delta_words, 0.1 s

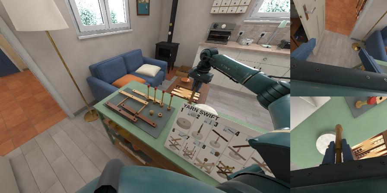R 319 360 502, 1 100 -1, -59 1 81, 17. L -494 67 38, -74 50 45, 52 0 85, 110. Base. Head -16 40. Camera 623, 0 64 77, 100 0 0

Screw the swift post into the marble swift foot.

R right 53 up 5 away 4 ccw 9 close 17 L right 0 E501500
